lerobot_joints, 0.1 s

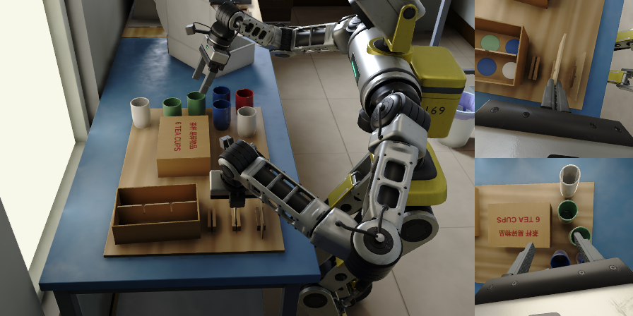R joints 59 37 -41 108 -122 102 29, 508 -177 172, 40 14 -91, 34 -94 1, 77. L joints 35 68 -31 117 -86 85 -45, 379 251 105, 5 -42 -91, -99 -11 0, 2. Torso joints 369. Base. Camera 335 1071 860, 4 -79 -61, -100 -6 1
{"right_j1.pos": 58.6, "right_j2.pos": 37.4, "right_j3.pos": -40.6, "right_j4.pos": 107.9, "right_j5.pos": -122.3, "right_j6.pos": 101.9, "right_j7.pos": 28.6, "right_grip.pos": 70, "left_j1.pos": 35.1, "left_j2.pos": 68.2, "left_j3.pos": -31.3, "left_j4.pos": 116.9, "left_j5.pos": -85.6, "left_j6.pos": 85.1, "left_j7.pos": -45.1, "left_grip.pos": 1, "t1.pos": 369.1, "forward.pos": 0.0, "left.pos": 0.0, "turn_left.pos": 0.0}

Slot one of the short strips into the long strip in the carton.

{"right_j1.pos": 58.6, "right_j2.pos": 37.4, "right_j3.pos": -40.6, "right_j4.pos": 107.8, "right_j5.pos": -122.3, "right_j6.pos": 101.8, "right_j7.pos": 28.6, "right_grip.pos": 70, "left_j1.pos": 42.9, "left_j2.pos": 62.5, "left_j3.pos": -32.6, "left_j4.pos": 110.5, "left_j5.pos": -86.4, "left_j6.pos": 92.1, "left_j7.pos": -44.6, "left_grip.pos": 0, "t1.pos": 369.0, "forward.pos": -0.1, "left.pos": 0.0, "turn_left.pos": 0.0}
